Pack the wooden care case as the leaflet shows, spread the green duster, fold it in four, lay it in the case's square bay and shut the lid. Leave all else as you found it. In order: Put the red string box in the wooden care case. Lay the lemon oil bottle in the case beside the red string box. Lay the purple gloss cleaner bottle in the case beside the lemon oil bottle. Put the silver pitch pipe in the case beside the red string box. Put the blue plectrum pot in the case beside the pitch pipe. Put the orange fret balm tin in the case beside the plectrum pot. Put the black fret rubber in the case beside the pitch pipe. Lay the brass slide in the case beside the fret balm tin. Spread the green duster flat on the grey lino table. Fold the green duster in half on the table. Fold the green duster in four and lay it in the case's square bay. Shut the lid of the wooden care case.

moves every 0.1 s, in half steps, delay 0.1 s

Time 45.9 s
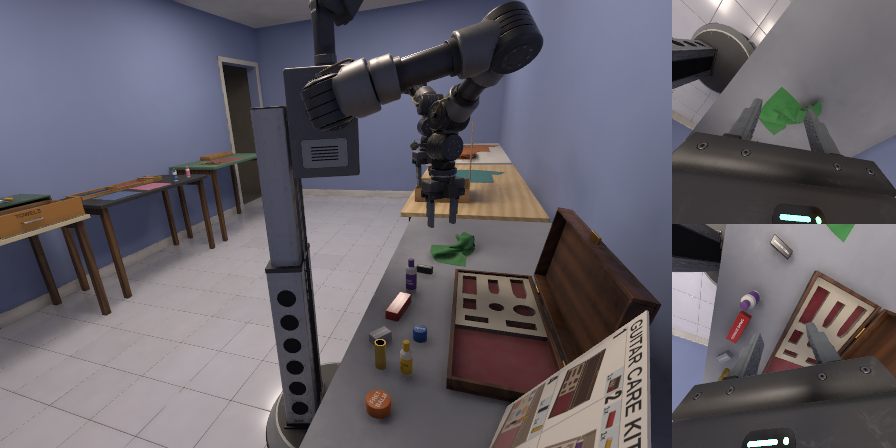C518 R568586481500600500598500521060e591481438 L587574583500600500598500522059e580474635

R418600443500556500500e496662448 L500500500
R416602445500558500500e480668444
R418598445500556500500e464652444
R420596447500554500500e448646436
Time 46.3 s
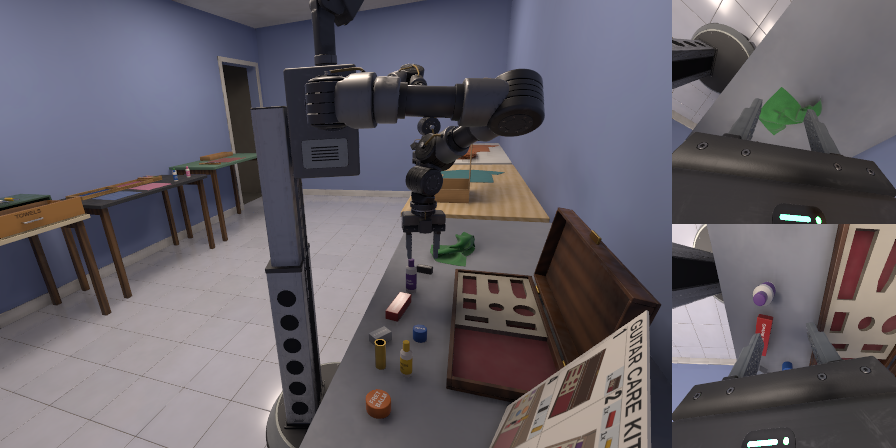C518 R552606470500600501598500482060e587513427 L587574583500600500598500522059e580474635

R428588449498550500500e435630430
R444568460498540500500
R460546472500528500500
R480524488500514498500
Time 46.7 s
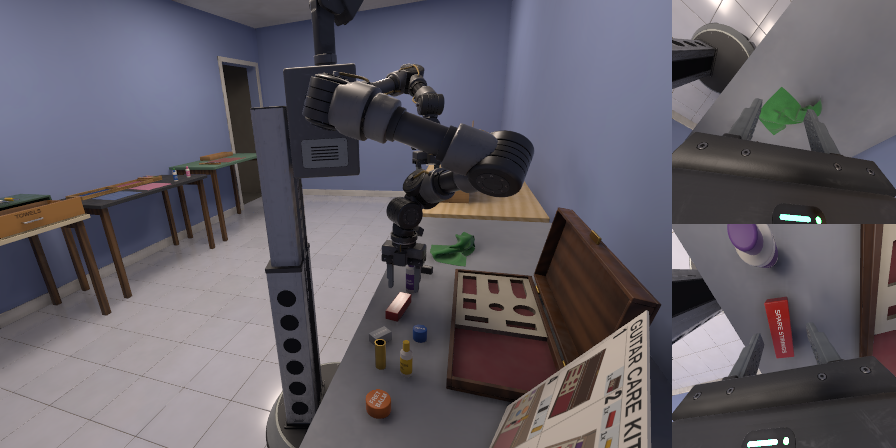C518 R539622461499600500588500453060e576533415 L587574583500600500598500522059e580474635

hold
R500500500
hold
hold
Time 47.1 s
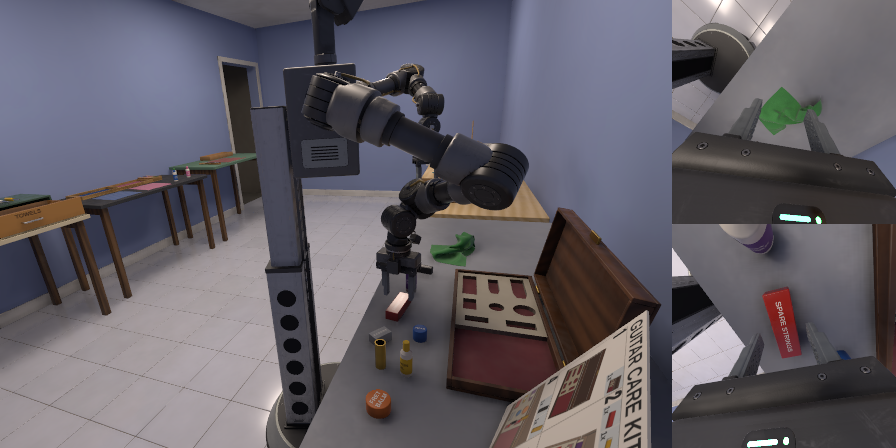C518 R537624460500600500586500449060e575534415 L587575583500600500598500522059e580474635

hold
hold
hold
L500500500
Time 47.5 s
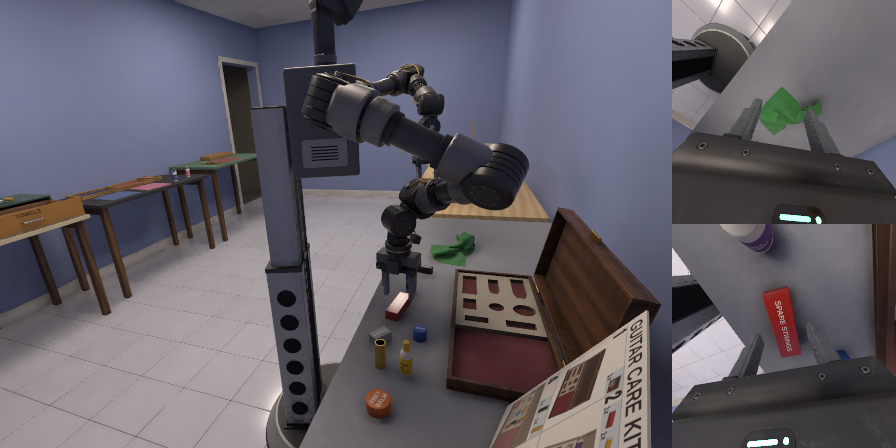C518 R537624460500600500586500449060e575534415 L587574583500600500598500522059e580474635

hold
hold
R500508500
R500516500e480522478
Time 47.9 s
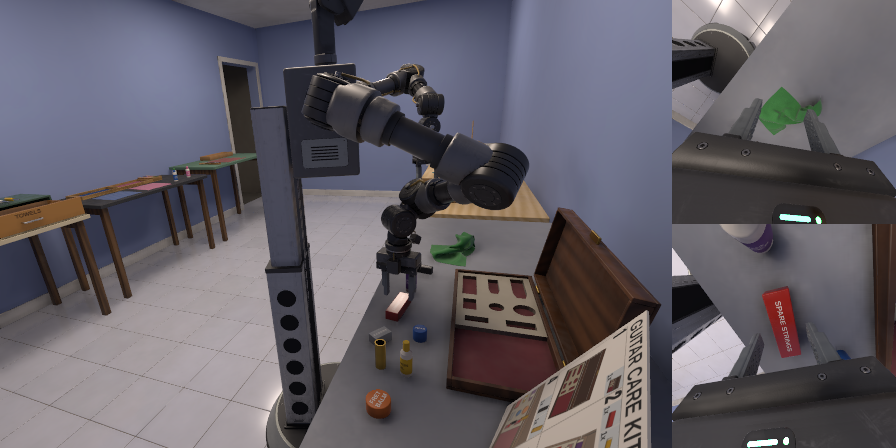C518 R537624460500600500586500450060e575534414 L587574583500600500598500522059e580474635

R500528498e464534466
R500534498
R500530498
R500520500
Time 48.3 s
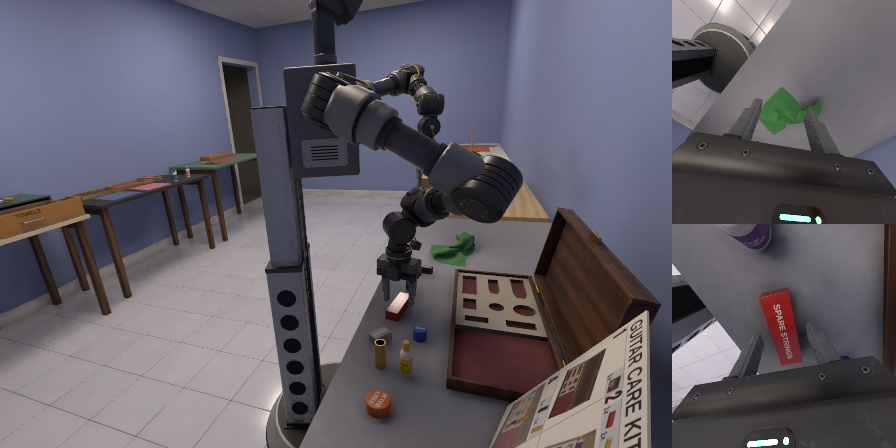C518 R537630459500600500586500450060e569540410 L587574583500600500598500522059e580474635

hold
R500502500500500500460
R500500500500500500460
R500500500502500500460
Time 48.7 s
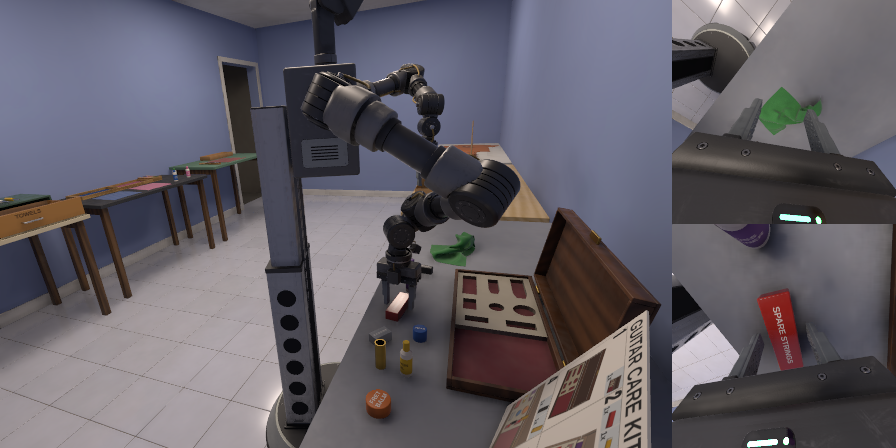C518 R537631460500600500586500449049e568541409 L587575583500600500598500522059e580474635

R500500500502500500460
R500500500500500500464
hold
R500498500
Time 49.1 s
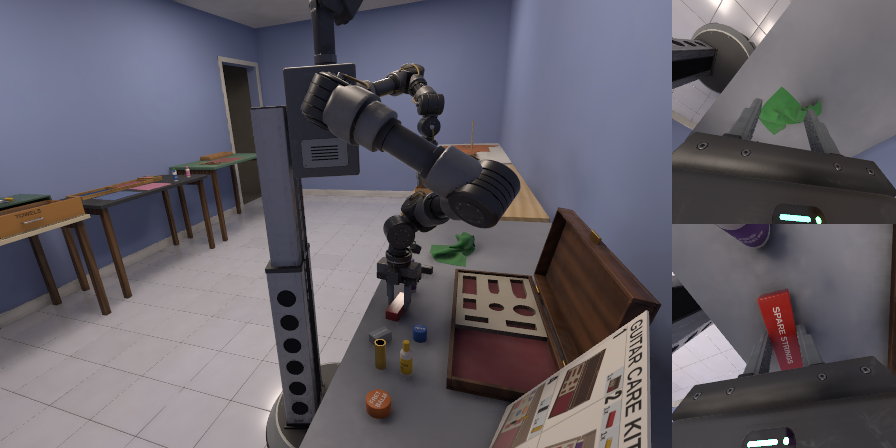C518 R537631460500600500586500450034e568541409 L587574583500600500598500522059e580474635

R502490500
R508480500
R526466500
R548458502
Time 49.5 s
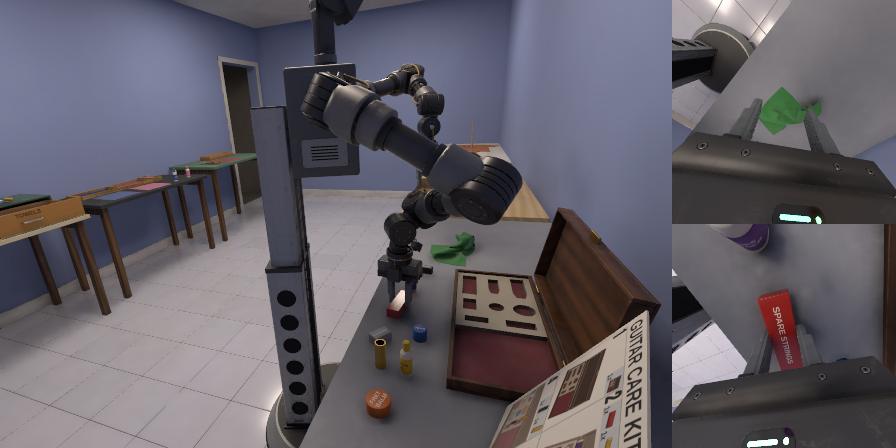C518 R539627459500600500586500450034e570538409 L587574583500600500598500522059e580474635

R578456507500496500500
R600460515500494500500 L500500500
R614468529500492500500
R618474541500490500500
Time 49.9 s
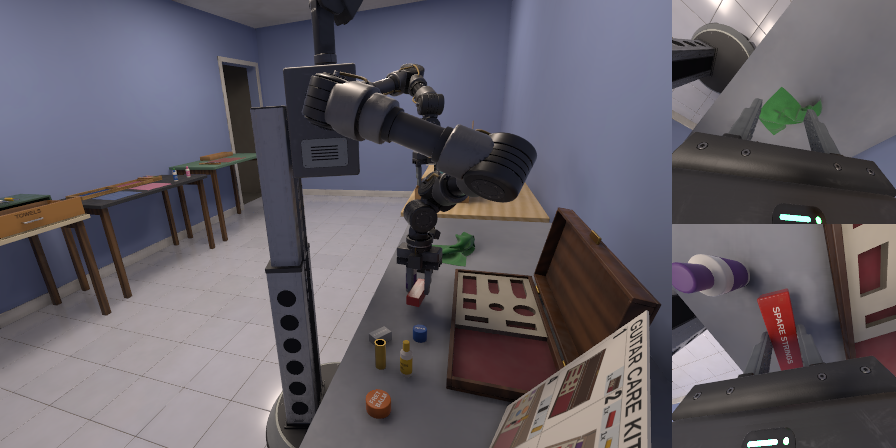C518 R557620462500600500588500452034e576526409 L587574583500600500598500522059e580474635

R616482551500488500500e538456544
R614488557500488500500
R608502557500488500500
R600512555500488498500
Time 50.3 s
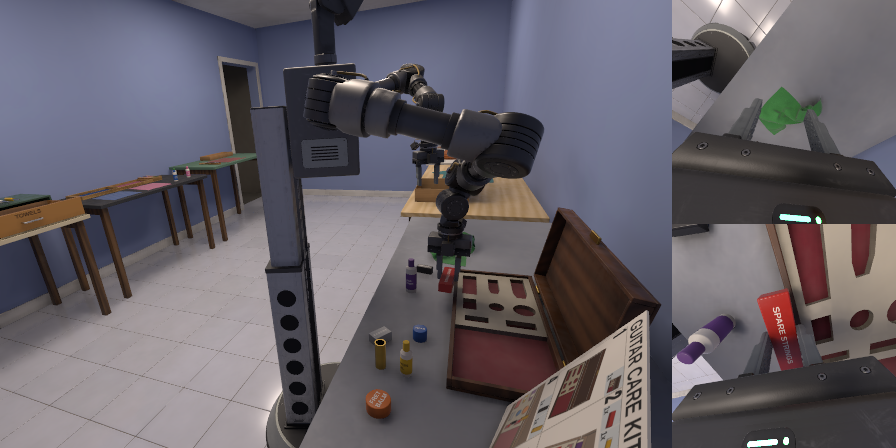C518 R579618473499600500592501460034e583519419 L587574583500600500598500522059e580474635

R584524547500490498500
R566528539502492498500
R544526526
R526516512500496498500
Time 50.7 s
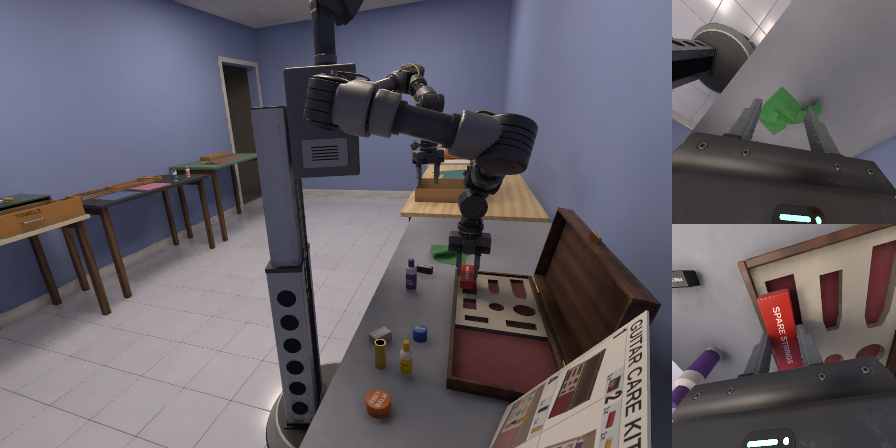C518 R593623480500600500594500465034e586522429 L587575583500600500598500522059e580474635

R510508506
hold
hold
hold
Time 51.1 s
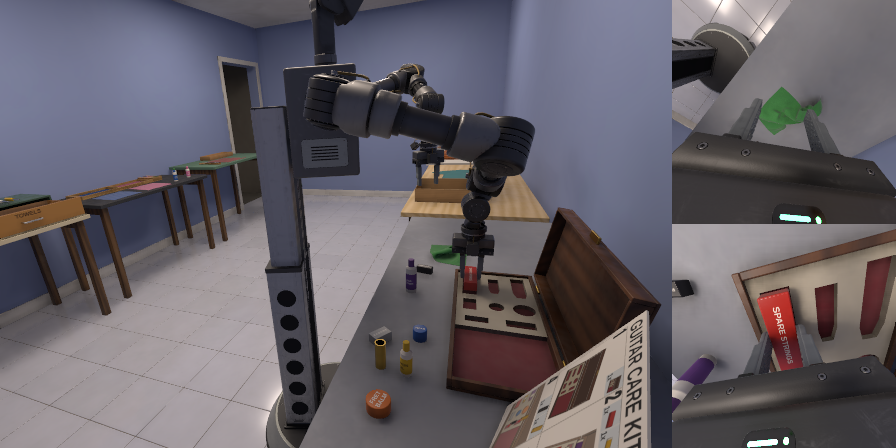C518 R594624481500600500594500466034e586522430 L587574583500600500598500522059e580474635

R500504498
R498510498500502500500
R498518498
R498522500
R500520500
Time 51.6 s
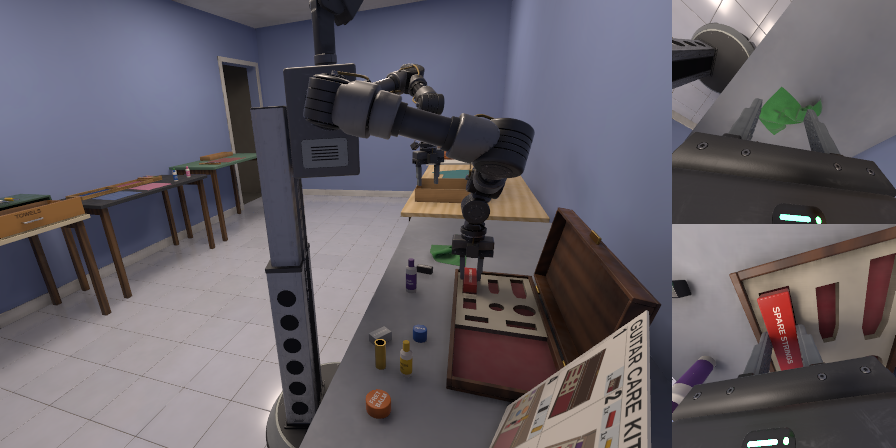C518 R594626481500600500594500465034e585524430 L587574583500600500598500522059e580474635

R500514500
R500508500
hold
hold
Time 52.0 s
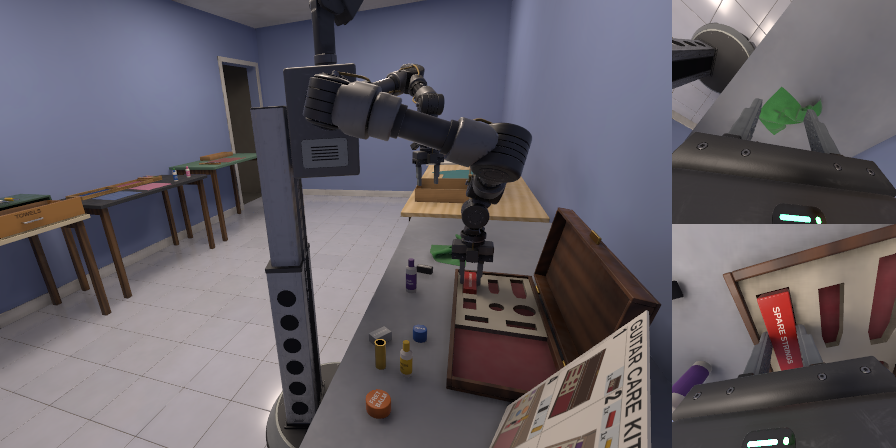C518 R594629481500600500594500465034e585526431 L587574583500600500598500522059e580474635

hold
R500500500500500500510
R500500500500500500508
hold
hold
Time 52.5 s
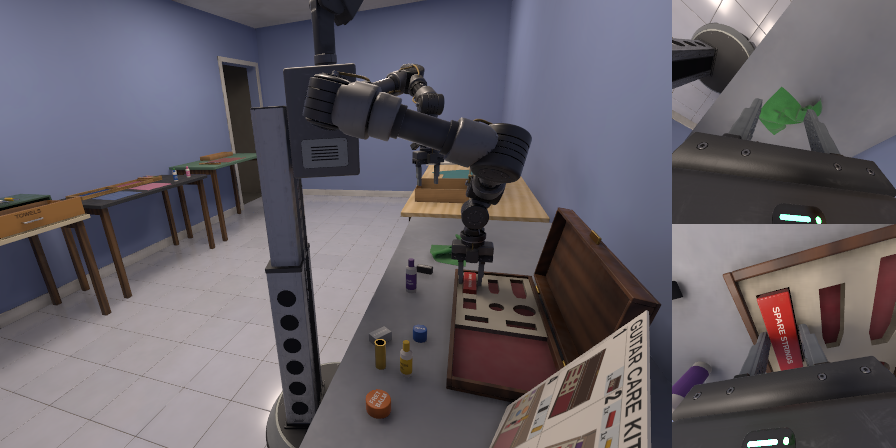C518 R594629481500600500594500465042e585526431 L587574583500600500598500522059e580474635

R500494500
R500486500
R496470494498504502500
R490454484496512502500
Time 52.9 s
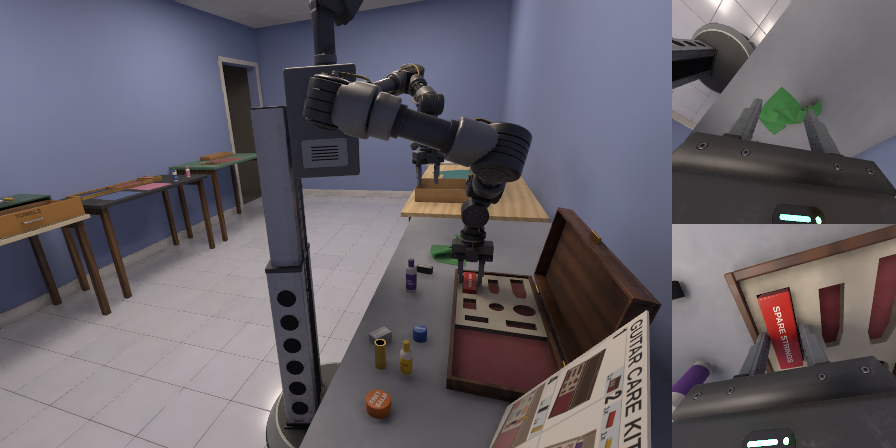C518 R594627481500600500594500465042e585524430 L587574583500600500598500522059e580474635

R478442464492528504500
R462438440488550508500
R449436420484566512507e500446454
R441434406482576516500e498434448
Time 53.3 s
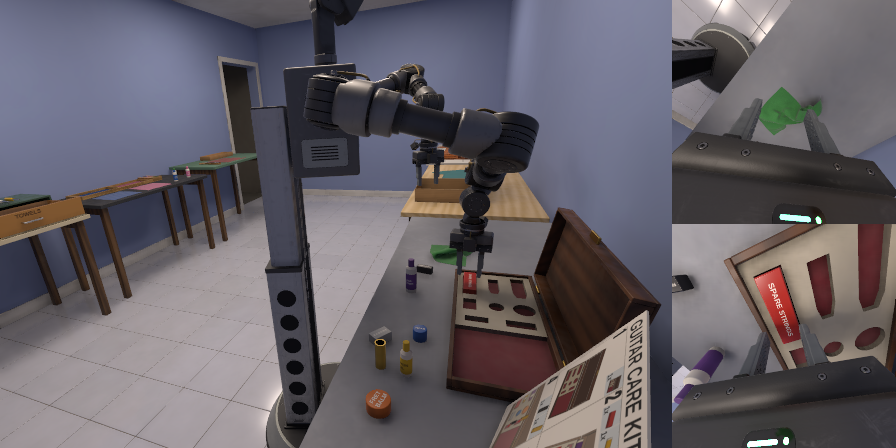C518 R589616473496600495583501444042e585517423 L587575583500600500598500522059e580474635

R437438400482580520500e492424438
R433446399484582522500e475442420
R431460395486582524500
R427476391490582526500
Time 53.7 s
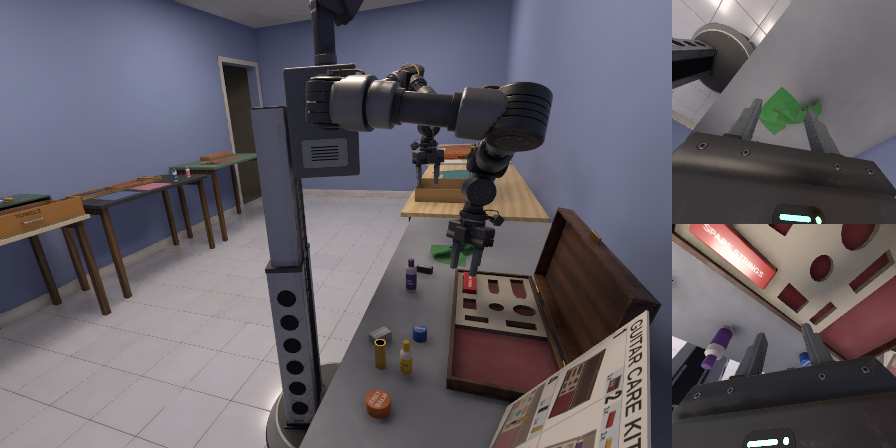C518 R577605454480597491543500410049e581505408 L587574583500600500598500522059e580474635

R425490387494584528500
R425496387498584528500
R427500387502582526500
R427500387504582526500
